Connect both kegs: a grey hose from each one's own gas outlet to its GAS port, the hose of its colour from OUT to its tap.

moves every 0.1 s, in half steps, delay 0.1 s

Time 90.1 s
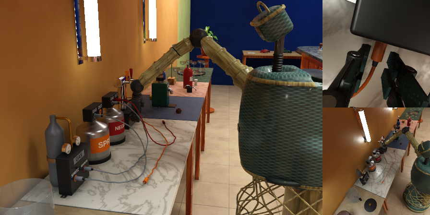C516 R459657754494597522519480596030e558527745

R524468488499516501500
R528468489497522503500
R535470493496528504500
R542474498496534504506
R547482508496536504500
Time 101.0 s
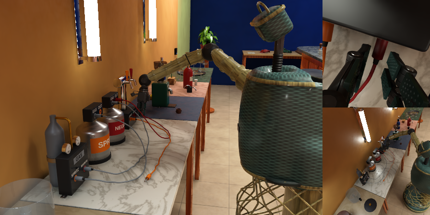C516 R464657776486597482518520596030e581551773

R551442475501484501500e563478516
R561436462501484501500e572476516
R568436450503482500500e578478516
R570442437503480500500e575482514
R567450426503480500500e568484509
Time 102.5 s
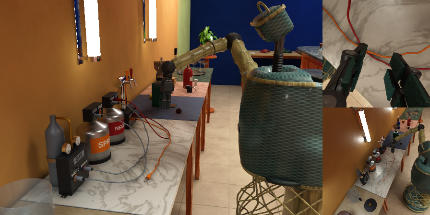C516 R506628717491598483466513593040e615535775

R525500389500480500500e458460468
R524504390500480500503e449458463
R518506390501480501500e442458458
R515506390501480501503e435458451
R514510388500482500500e428460444
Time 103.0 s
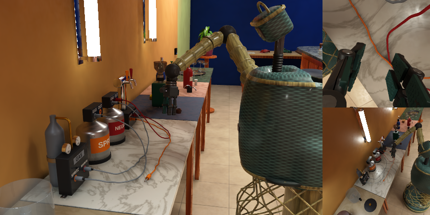C516 R512628687493599485448509585046e602523765

R510512387499482501500e424462440
R507512387500480503500e420464433
R504514387501480501500e416466426
R500516388500480500500e415472418
R497518388499480501500e415478416
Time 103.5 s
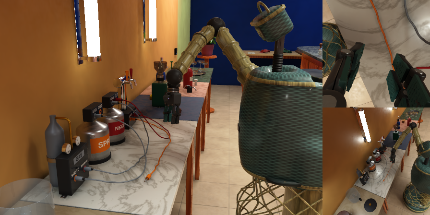C516 R514631657494599486434507575049e580511746

R493520390500480503500e415484410
R490522390501480501500e415492407
R484526390501480501500e416500406
R480528391500480503500e419504403
R474530394500482503500e423512404
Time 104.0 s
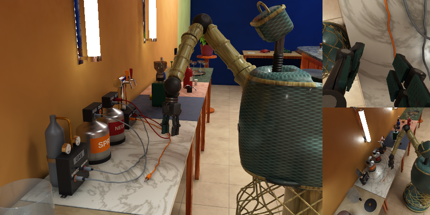C516 R511638624496599488419504559049e552507715

R470532395501482501500
R461536401501480501500
R454538405500480503500e430540417
R449544413499480501500
R444548426500482500500
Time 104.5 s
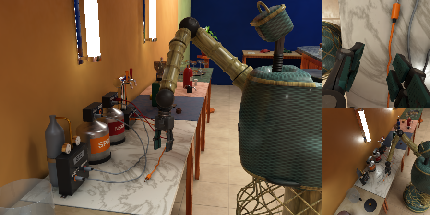C516 R501647598497599489410502543049e533516691

R447546443500484503500
R455542460500486503500
R468534478500490503500e471538478
R479528490500492503500
R490516496
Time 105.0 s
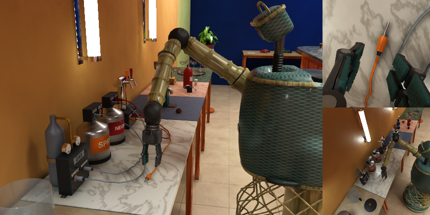C516 R489658587497599490405501531049e523527682

R497506497500498500500
hold
R500500500
hold
hold
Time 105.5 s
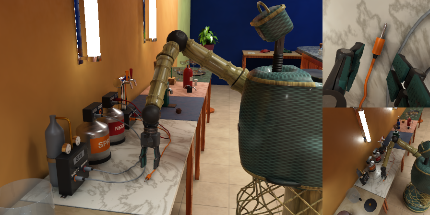C516 R488659586497599490404500529049e522527682

R501520499500502500477
R501538501
R501542501501502501500
R501534499500504503500
R503528500e490514490
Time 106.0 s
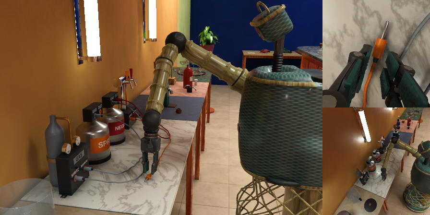C516 R489668587496599490405500531026e520529677

R501522501e490516498
R499516501e494510497
R500508500e497504494
R501506499500500500500e499502496
hold
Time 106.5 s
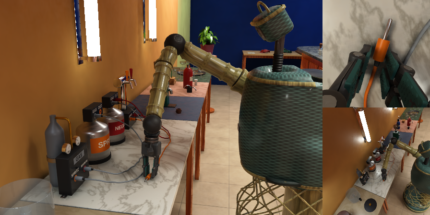C516 R489671587496599490405500531026e519532677

R499506499500500500474
hold
hold
R497504500
hold
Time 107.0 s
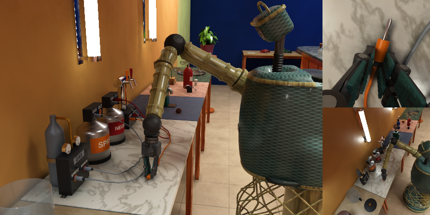C516 R489671587497599490405500531016e519532676

hold
hold
R500486500499504501500
R501464501499510501500
R504438504500520500500
R507422507501528499500e537446515
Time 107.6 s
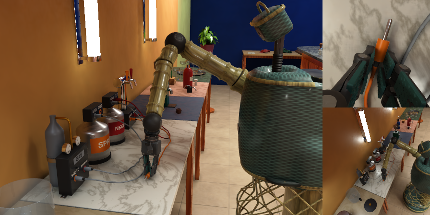C516 R489666587495599490407500537016e522526677

R507410513501532499500e545440523
R503404520500534500500e552436527
R495400527500538500500e555438533
R488402534501538499500
R478410541500536497500
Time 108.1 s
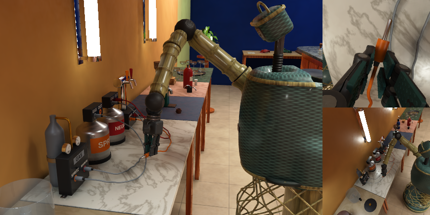C516 R489640592492599492424499565016e537509685

R468414545499538499500
R460420550500538500500e543468533
R456426555503536500500e535476530
R448434559501538499500
R443440562500538500500
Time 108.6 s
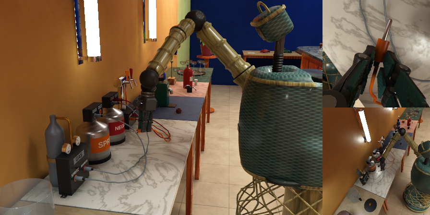C516 R481619605491599495449500586016e547501693

R437448564501536501500
R436456566501538501500e513494513
R433468569500538500500
R430480571500536500500
R431496573501536501500
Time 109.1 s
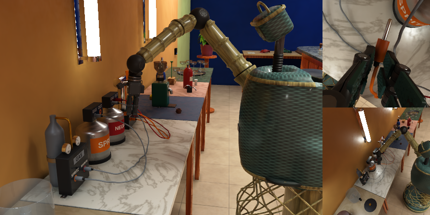C516 R463606623490599498483500598016e551499698

R434510567501536501500e484514498
R444522555501532501500e477518497
R453528541501526501500
R464524524501518501500
R474514508501510501500
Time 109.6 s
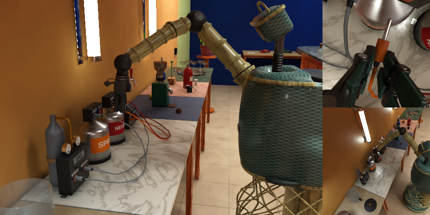C516 R446610641490599502516500599016e546504697

R486506503
hold
hold
hold
R492500497499502499500
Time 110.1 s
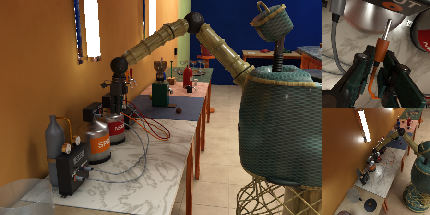C516 R443611642489599503519500598016e544504696

R482502498
R480502500
R483500500
R484498501
R487500501
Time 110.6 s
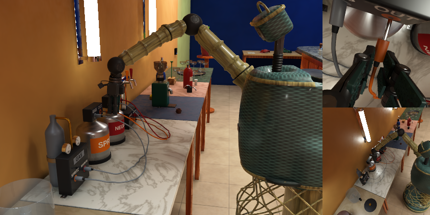C516 R439611642490599502519500598016e542507695

R490500501
hold
hold
hold
hold
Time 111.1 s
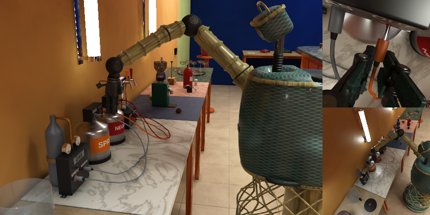C516 R437612642490599502520500598016e541508694

R491500503
R483500505501500501500
R480502505500500503500e490510501
R479502504e490510501
R479500504500500503500e492510497
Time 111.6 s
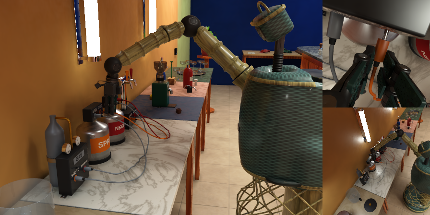C516 R435612643490599502519500598016e539509694

R476502507501500504500e492510497
R473502507
R476500507
R479500507
R476502507500502506500
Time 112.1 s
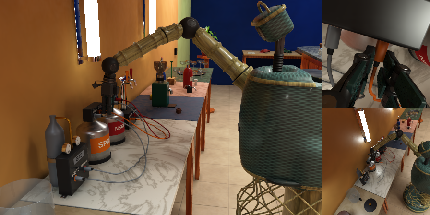C516 R432612643490599502519500598016e537512694

hold
R474502508
hold
hold
R489500503501500504500
R499498499501500501500
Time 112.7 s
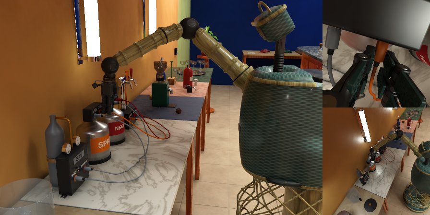C516 R432612643490599502519500598016e537512694

R501498499
R501498499500500500514
hold
hold
R500500500
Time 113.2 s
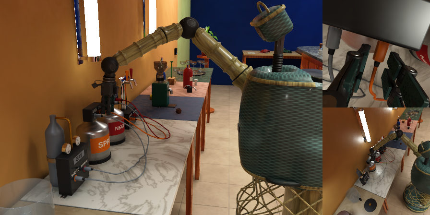C516 R432612643490599502519500598030e537511694

R503498500
R511490500
R525480500
R538472496500500500503e528474512
R548466492500500500531e535468513
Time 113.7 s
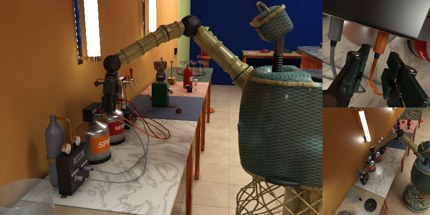C516 R435609643490599502519500598030e540509694

R560458486e544460510
R569452482501500499519e554456509
R574450481e555456508
R572454482e554460509
R561462485e548468509
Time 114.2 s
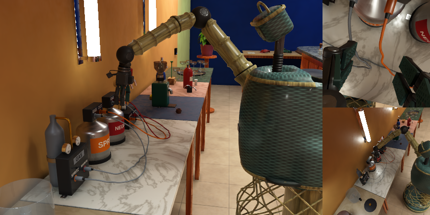C516 R453597639490599503519500598070e553497697

R548470489e538476507
R533474493e527482507
R521478496
R511488497
hold
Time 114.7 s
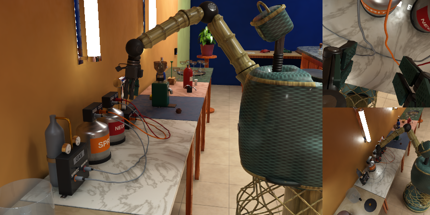C516 R464589637490599502519500598070e563491699

R500500500
hold
hold
hold
hold
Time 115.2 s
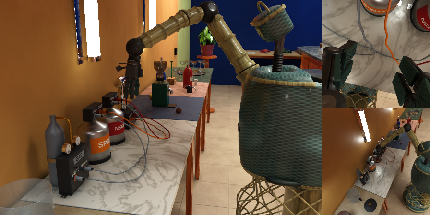C516 R464589637490599502519500598070e563491699

hold
hold
hold
hold
hold
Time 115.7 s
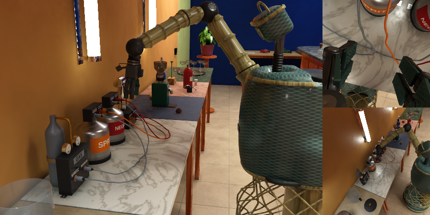C516 R464589637490599502519500598070e563491699

done
